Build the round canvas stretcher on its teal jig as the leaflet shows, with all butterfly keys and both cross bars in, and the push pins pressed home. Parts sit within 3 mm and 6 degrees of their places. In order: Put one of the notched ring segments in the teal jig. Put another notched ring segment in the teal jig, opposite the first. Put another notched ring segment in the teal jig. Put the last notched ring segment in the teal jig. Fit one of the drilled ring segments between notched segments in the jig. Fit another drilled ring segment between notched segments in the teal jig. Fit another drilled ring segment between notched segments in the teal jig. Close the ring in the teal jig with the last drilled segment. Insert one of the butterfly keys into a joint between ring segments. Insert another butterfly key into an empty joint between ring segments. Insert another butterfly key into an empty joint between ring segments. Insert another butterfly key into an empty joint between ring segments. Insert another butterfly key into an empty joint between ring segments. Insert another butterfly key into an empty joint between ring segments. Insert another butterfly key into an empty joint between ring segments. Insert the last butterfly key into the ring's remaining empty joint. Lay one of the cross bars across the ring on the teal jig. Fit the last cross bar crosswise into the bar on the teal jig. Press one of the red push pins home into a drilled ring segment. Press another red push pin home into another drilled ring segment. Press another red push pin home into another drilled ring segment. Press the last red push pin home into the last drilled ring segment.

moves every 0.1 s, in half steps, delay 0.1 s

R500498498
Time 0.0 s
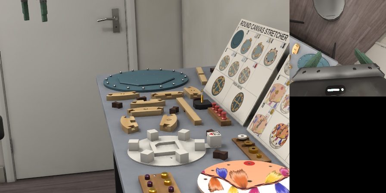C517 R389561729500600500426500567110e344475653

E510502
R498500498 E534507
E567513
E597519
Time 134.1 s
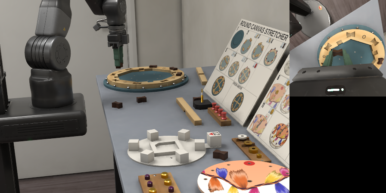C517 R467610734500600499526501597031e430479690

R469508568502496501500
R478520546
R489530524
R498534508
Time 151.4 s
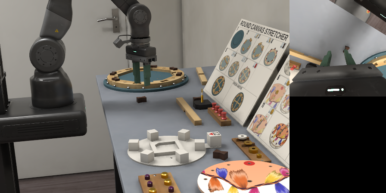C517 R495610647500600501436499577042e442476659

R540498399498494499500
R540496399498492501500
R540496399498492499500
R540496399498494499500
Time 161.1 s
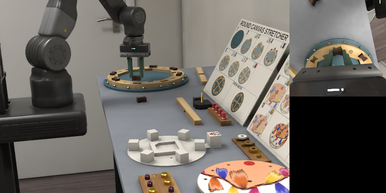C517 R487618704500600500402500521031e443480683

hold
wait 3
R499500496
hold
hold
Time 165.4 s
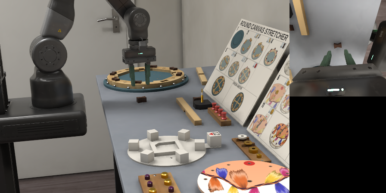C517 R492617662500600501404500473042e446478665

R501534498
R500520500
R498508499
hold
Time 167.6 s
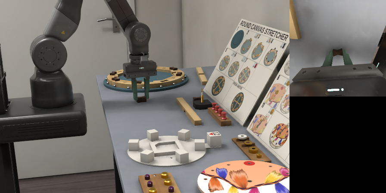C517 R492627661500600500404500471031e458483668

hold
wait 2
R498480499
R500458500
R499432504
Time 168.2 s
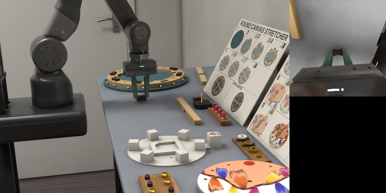C517 R492624661500600500404500471031e456482668

R497418512
R494438536500498500500
R491470560500496500500
R490490585500494500500
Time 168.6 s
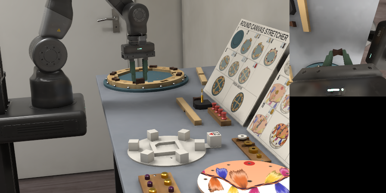C517 R491610667501600500405500470031e439476664

R488496599502492501500
R486500604502492501500
R485502606502494501500
R485500606502494501500
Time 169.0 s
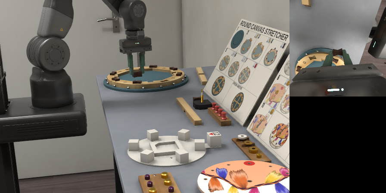C517 R488610692501600499407500465031e437476673

R485500606502492501500
R485500606502492501500
R485500606502494501500
R485500606501494502500
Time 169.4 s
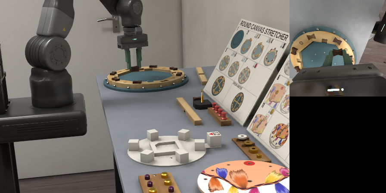C517 R485609715501600499409500460031e437478683

R485502606501492502500
R486502604502492501500
R486500604502494501500
R486500604502494501500
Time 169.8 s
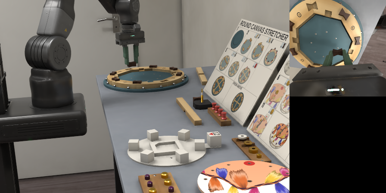C517 R481610739500600499411500455031e437483695

R486500604502494501500
R485500600502494501500
R487502592500494500500
R490510570501494498500
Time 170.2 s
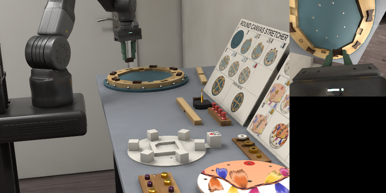C517 R478610761500600499413499451031e437489707

R493520546
R498528522502498501500
R500532506
R500524500
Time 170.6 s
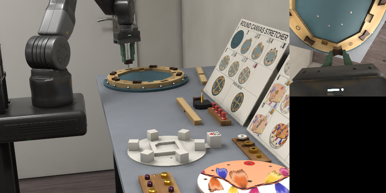C517 R478616768500600500414500449031e438493714

R499516498
hold
hold
hold
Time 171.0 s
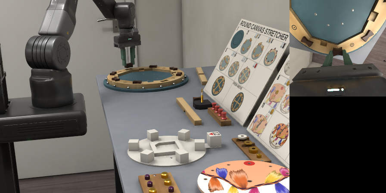C517 R478618768500600500414500449031e439494715

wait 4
R499504498
R501510496
R501510496
R499508498
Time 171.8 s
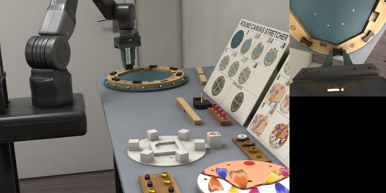C517 R478620768500600500414500449031e439495716

R499508498
R499510498
R501508498
R500506500
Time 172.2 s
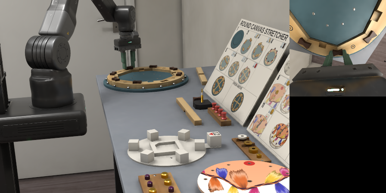C517 R478622768500600500414500449031e440496717

hold
R499500498
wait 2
R499500498500500500510
R499500498500500500508
hold
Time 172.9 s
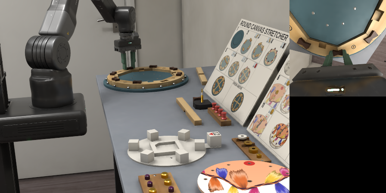C517 R478622768500600500414500449031e440496717

hold
hold
hold
hold
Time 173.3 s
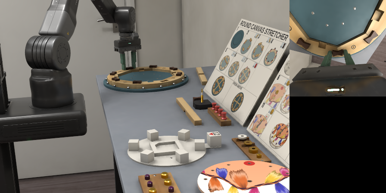C517 R478623768500600500414500449039e440496718

hold
R499484498
R501466498
R502452492
R508450481500502500503
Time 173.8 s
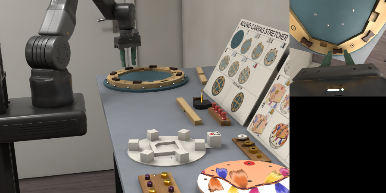C517 R478618768500600500414500449039e439494716

R520466460500504500500
R533488439500506500500
R544498423500508500500
R549498412500510500500
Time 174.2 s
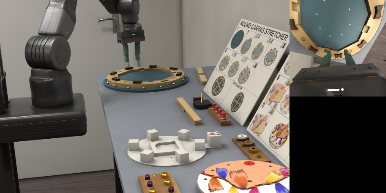C517 R483612758500600500412500452042e439490708

R551498407500510500500
R549498404500510500500
R549500406500510500500
R551500407499508498500
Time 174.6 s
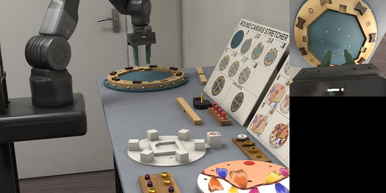C517 R496612735499600501408500460042e446486696

R551498407499508498500
R551498407500510500500
R551498407500510500500
R551498407498510499500
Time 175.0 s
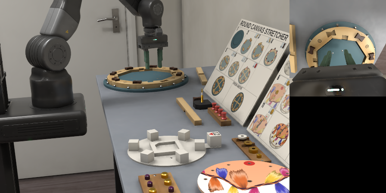C517 R506612717500600501406500465042e450485690

R549498406498510499500
R551500407498508499500
R550500408499508498500
R550498408499510498500
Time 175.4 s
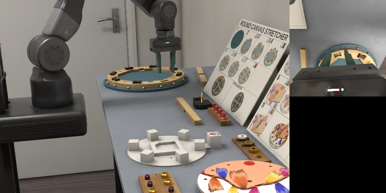C517 R518612696499600500404500472042e457485681

R551498407500510500500
R551500407500508500500
R550500408498508499500
R548498408498510499500
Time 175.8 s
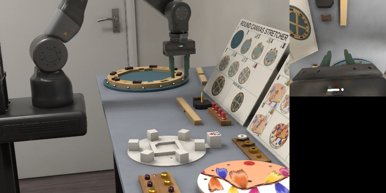C517 R530612673500600501402500480042e466487671

R547498412498510499500
R543502419498508499500
R533512439499506498500
R521522458501504498500
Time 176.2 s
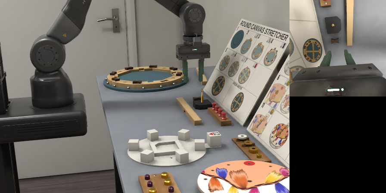C517 R539613657500600500401500485042e472490664

R510532480500502500500
R504538493
R498530499
R498516501
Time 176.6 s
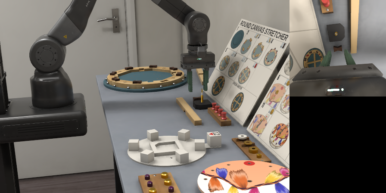C517 R542621653500600500401500487042e479494662

R498506501
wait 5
R498498501
hold
hold
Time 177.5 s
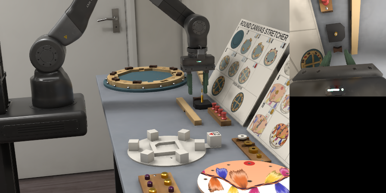C517 R542622653500600500401500487042e480495662

hold
R498506499
R496514499500498500500
R496520499
R498520499
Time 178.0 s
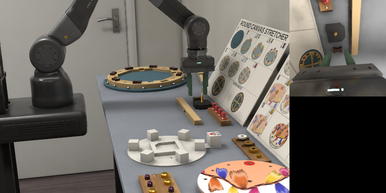C517 R541624653500600500401500486042e481496663

R498514499
R498508499
hold
hold
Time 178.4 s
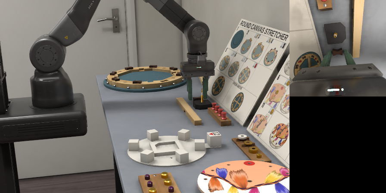C517 R541627653500600500401500486042e483497663

R498498501500500500460
R498498501500500500460
R498498499500500500460
R498498499500500500469
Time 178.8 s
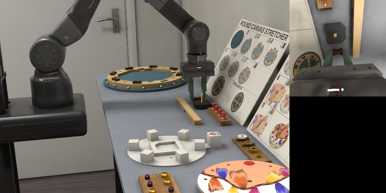C517 R541627653500600500401500486031e483497663

hold
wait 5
R498480499
R498458501
R496430505501498498500
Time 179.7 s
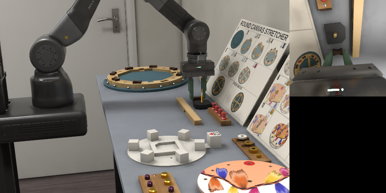C517 R541625653499600500401499486031e482496663

R492416512
R482438532500494500500
R471470556499488502500
R461490576499484502500
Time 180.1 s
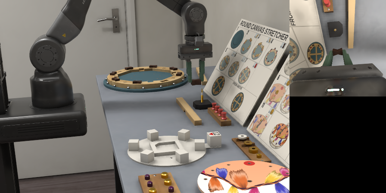C517 R539610658500600500402500482031e470488665

R455496589500482500500
R451498596500480500500
R451500596500480500500
R451498596502482501500
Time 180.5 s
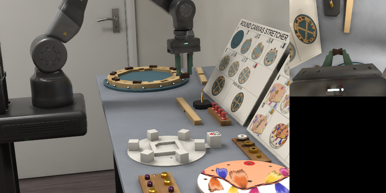C517 R530610676500600499405500470031e464486671

R451498594502482501500
R452500592502480501500
R454502586502482501500
R466508567502486501500
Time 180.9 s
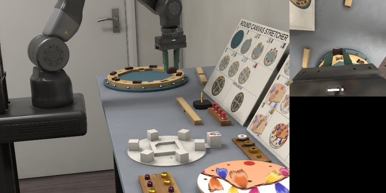C517 R518610699500600499411500455031e456484682

R476518545502490501500
R487530521
R494534507
R498526499
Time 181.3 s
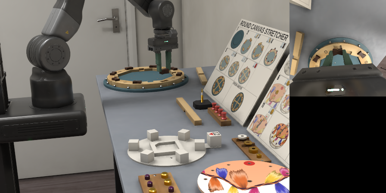C517 R514615708500600500414500449031e458487687

R499514498
R499506498
hold
hold
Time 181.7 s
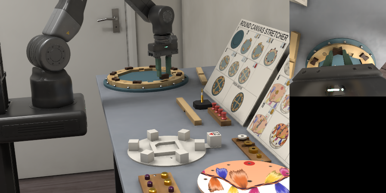C517 R514618708499600500414500450031e459488688

hold
hold
hold
R499498498
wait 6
R501504498
R501510498501498498500
R498510499
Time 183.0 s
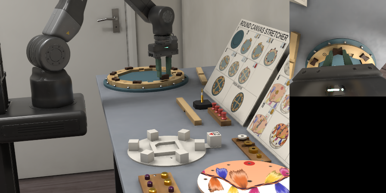C517 R514619708500600500414500449031e460488688

R498508499
R499508498
R499510498
R498508499
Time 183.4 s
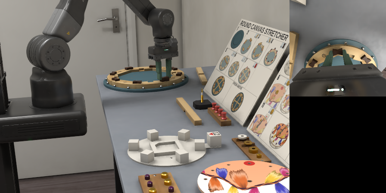C517 R514621708500600500414500449031e461489689

R498506499
R498504499
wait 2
R499500498500500500510
R499500498500500500508
hold
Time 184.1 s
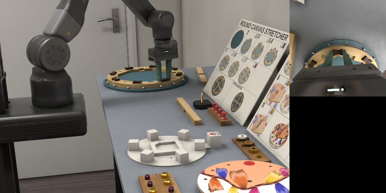C517 R514622708500600500414500449031e462490690

hold
hold
hold
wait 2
R498484499
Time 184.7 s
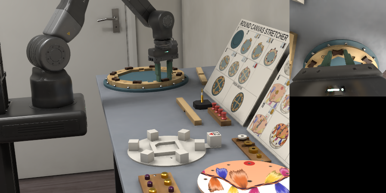C517 R514623708500600500414500449039e462490690

R498468499
R503454503500502500500
R510450509500504500493
R526466526500510500500
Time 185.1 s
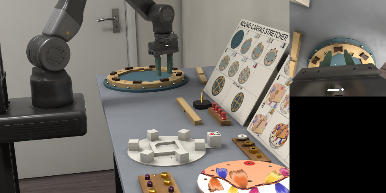C517 R515615709500600500414500450039e458487687

R541486544500518500500
R558498559500522500500
R568500568500526500500
R568500572500528500500
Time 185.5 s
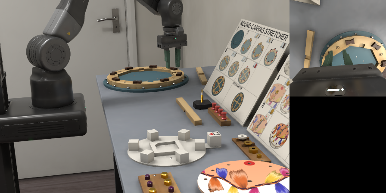C517 R526612719500600500407500462032e461490691

R568498572500528500500
R571498571500528500500
R569498570502528499500
R566500567502526499500
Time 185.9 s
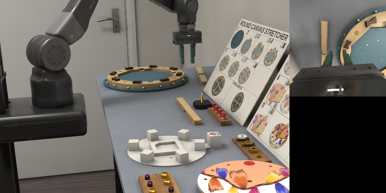C517 R544612738500600500401500486032e474504703

R559502561501524498500
R545512547500518500500
R529524529500512500500
R515534513
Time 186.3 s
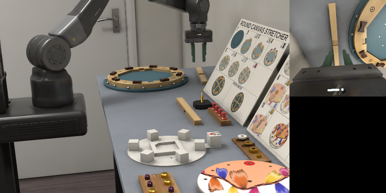C517 R554615749499600499400499501032e481516710

R503538503
R499530498502500499500
R499516498
R499506498
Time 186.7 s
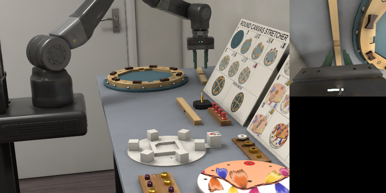C517 R555622749500600500400500501032e483519711

hold
hold
hold
R499508498
R499516498
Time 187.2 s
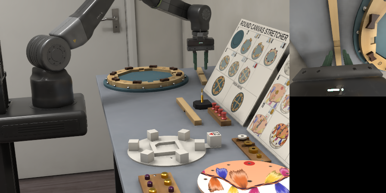C517 R555622750500600500400500501032e483519711

R499522498
R499522498
R499516498
R499508498
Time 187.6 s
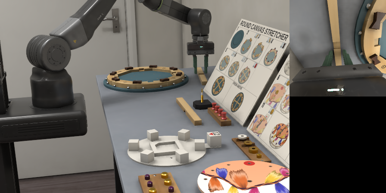C517 R555628749500600500400500501032e484521713

R499504498
hold
hold
R498496499500500500468
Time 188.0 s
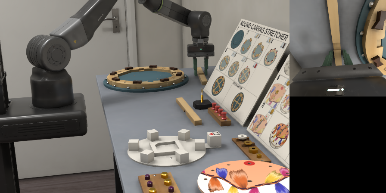C517 R555629749500600500400500501032e485522713

hold
R499498498
hold
hold
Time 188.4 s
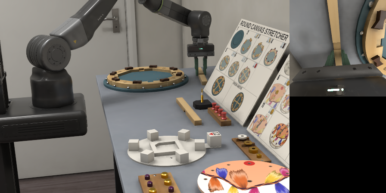C517 R555629749500600500400500501021e484522713

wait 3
R499480498
R497458497
R492428498
R486414498500498500500
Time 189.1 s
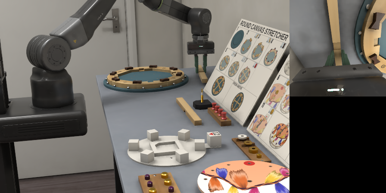C517 R555623749500600500400500501021e482517711

R464434496500496500500
R440466493500496500500
R415486492500494500500
R399496489500492500500
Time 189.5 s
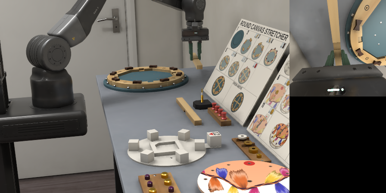C517 R545611749500600500400500499021e472506708

R393498487500492500500
R393498489499492502500
R393498489499490502500
R393498487500490500500
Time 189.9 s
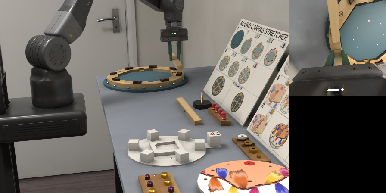C517 R524611747500600500400500493021e462497705

R397498488500492500500
R403500490499494502500
R426510491499494502500
R450520492
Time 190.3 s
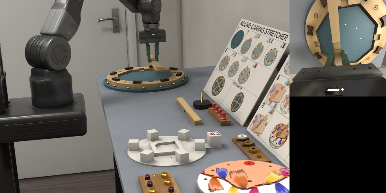C517 R500612745500600500401500486021e448489702

R475530495
R490534497
R498528499
R500516500
